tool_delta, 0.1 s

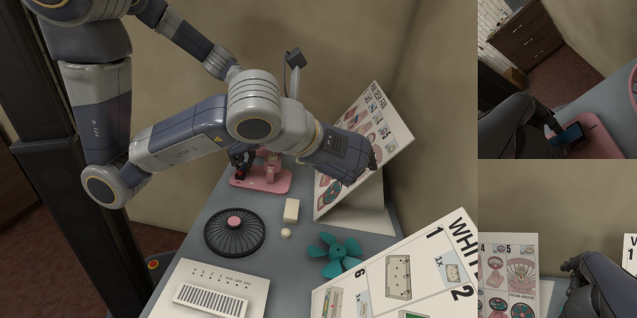R 176 252 383, 25 74 62, 92 0 -38, 72, tips 15 -12 123, 15 106 124, 6 44 75, -10 40 66, -21 39 60. L -4 452 663, 1 100 4, 96 0 -30, 6, tips 15 -32 124, 16 -60 126, 7 -45 62, -10 -43 56, -22 -42 51. Base. Camera 490, -2 54 84, 100 3 0

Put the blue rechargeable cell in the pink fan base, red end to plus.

R500500500500500500499t500500500i500500500m500500500r500500500l500500501 L500500502500506500494t501489497i502512496m500500500r500500500l500500500 B500500500
